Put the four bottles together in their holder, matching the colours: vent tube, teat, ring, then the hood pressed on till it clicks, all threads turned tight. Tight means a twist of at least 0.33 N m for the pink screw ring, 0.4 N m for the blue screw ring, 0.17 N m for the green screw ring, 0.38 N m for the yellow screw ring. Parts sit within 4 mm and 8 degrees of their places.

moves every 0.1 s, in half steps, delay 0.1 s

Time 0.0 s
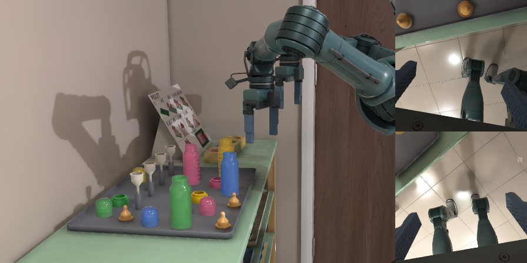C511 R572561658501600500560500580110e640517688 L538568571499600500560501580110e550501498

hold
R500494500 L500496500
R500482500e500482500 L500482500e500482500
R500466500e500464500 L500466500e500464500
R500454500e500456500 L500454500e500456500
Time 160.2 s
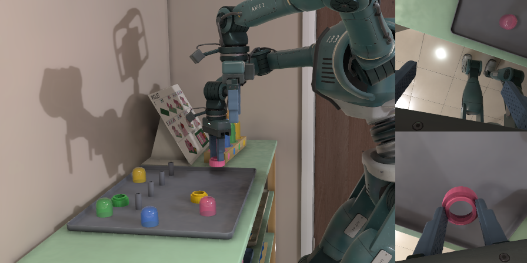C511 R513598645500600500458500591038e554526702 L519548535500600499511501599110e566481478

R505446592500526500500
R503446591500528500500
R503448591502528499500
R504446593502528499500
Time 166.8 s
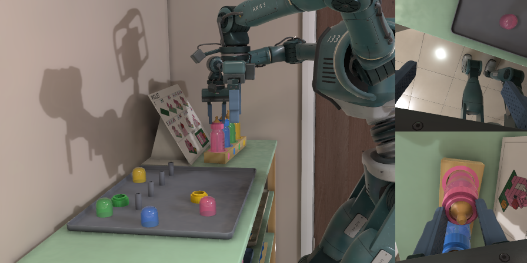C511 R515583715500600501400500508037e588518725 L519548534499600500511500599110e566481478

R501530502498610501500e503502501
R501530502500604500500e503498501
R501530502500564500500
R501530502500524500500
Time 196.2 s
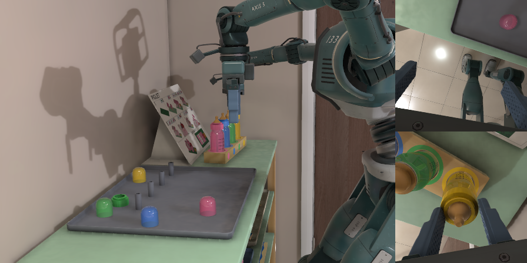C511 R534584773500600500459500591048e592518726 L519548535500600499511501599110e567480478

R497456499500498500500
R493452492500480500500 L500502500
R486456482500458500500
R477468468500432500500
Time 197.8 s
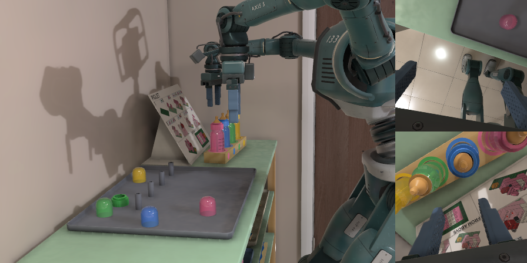C511 R512570743500600500453500412044e584513723 L519548535500600499511501599110e566480478

R465502453500398500500
R465502453500400500500
R465502453500398500500
R465506453500398500500
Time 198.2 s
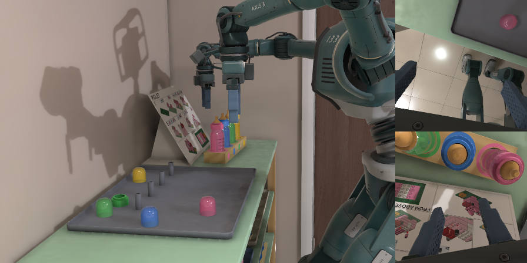C511 R504570732500600500529500404044e578514721 L519548535500600499511501599110e566480478

R466510455500398500500e472496483
R466514455500400500500
R466516455500402500500
R468522455500404500500
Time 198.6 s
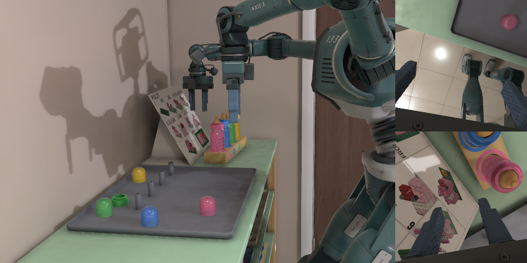C511 R497572722500600500587500451044e572513717 L519548535500600499511501599110e566480478

R469526458500408500500
R470530460500410500500
R470530460500412500500
R470530460500414500500
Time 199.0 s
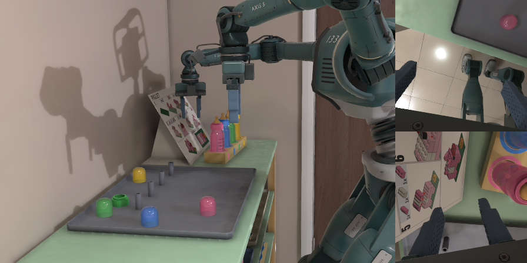C511 R490578713500600500598500520044e565516712 L519548535500600499511501599110e566480478

R472532461500414500500
R470532462500414500500
R471532464500418500500
R478532472501440502500
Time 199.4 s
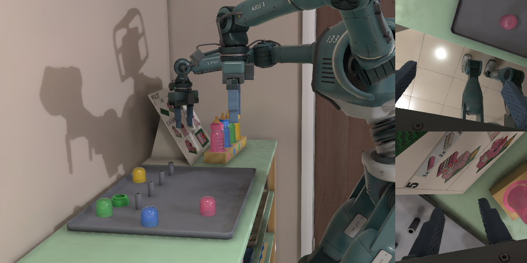C511 R484585704501600500566500575044e558520706 L519548535500600499511501599110e566480478

R490530485501464502500
R495516493500482500500
hold
R500500500
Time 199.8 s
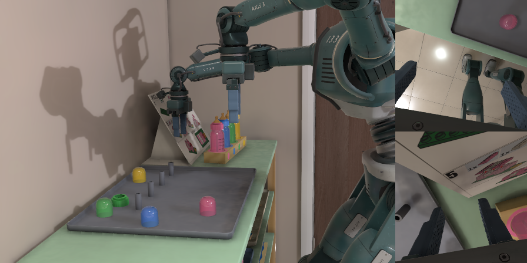C511 R481591700500600500539500592044e555523702 L519548535500600499511501599110e566480478

hold
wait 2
B500501503
B501504513
B503509528
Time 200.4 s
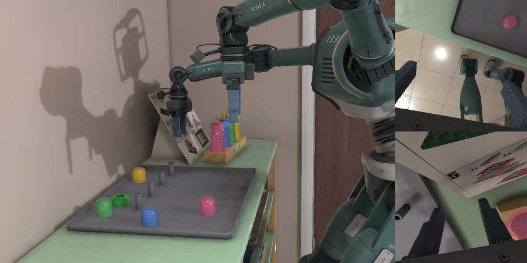C511 R480591699500600500538500592044e554523702 L519548535500600499511501599110e567480478

B505513542
B506517553
B506520562
B506522568
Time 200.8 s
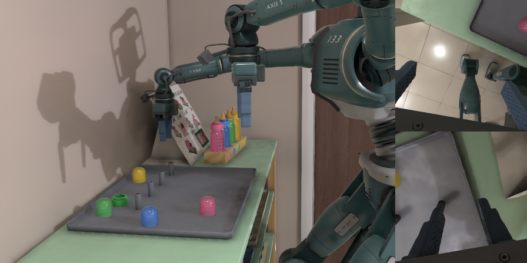C511 R466591677500600500527500596044e540523689 L524549518500600499499501600110e578480468

B506523572
B506523572
B506521567
B506519560
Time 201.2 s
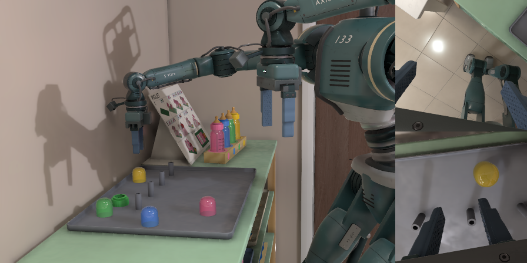C511 R448591633500600500506500600044e517523660 L539549490500600499477501597110e603480452

B505517553
B504513542
B503508528
B502504514
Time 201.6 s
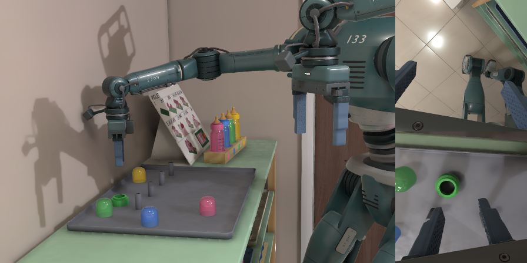C511 R441590597500600500490500599044e505523635 L554549471500600500462500593110e623480444

hold
hold
hold
hold
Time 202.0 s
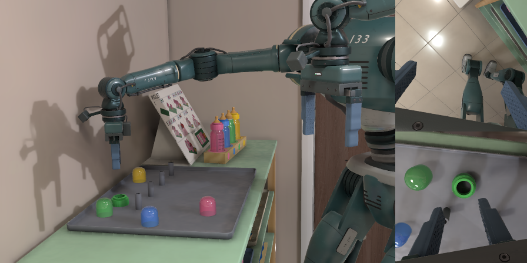C511 R441591592500600500487500599044e503523631 L556549469500600499460501592110e626480444

hold
R501528502
R501558504
R501584504
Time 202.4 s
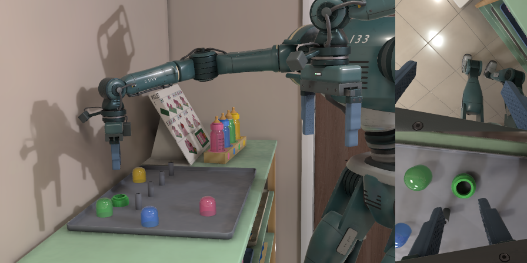C511 R441593592500600500487500599044e503524631 L556549469500600499460501592110e626480444

R501592504
R501580504
R501556502
R500528500
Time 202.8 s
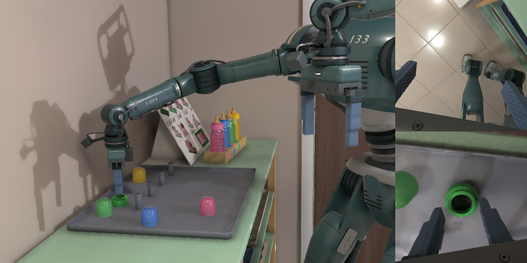C511 R441611593501600500487500599044e504533627 L556549468500600499460501592110e626480444

R500508500
hold
hold
R500502500500500500487
hold
